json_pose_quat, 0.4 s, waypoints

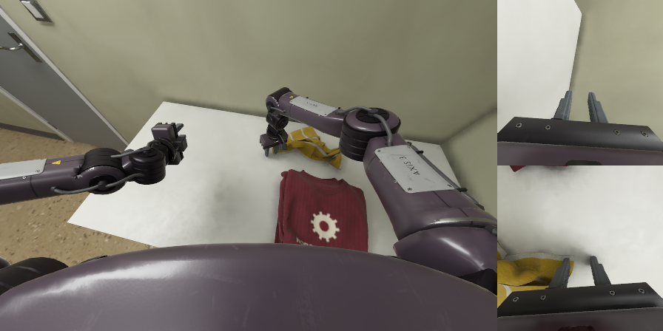R 600 -106 813, 0 0 -100, -36 93 0, 36. L 511 225 1045, 91 0 -42, 42 0 91, 28. Base. Head 0 57. Camera 125 2 1446, 54 0 -84, 0 -100 0
{"right": {"position": [0.600, -0.106, 0.813], "rotation": [0.001, -0.182, 0.983, -0.001], "gripper": 0.036}, "left": {"position": [0.511, 0.225, 1.045], "rotation": [0.381, 0.595, 0.598, 0.380], "gripper": 0.028}, "base": [0.000, 0.000, 0.000], "head": [0.001, 1.001]}

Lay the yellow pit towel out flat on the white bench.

{"right": {"position": [0.598, -0.086, 0.812], "rotation": [-0.001, -0.182, 0.983, 0.002]}, "left": {"rotation": [0.381, 0.595, 0.597, 0.380]}}
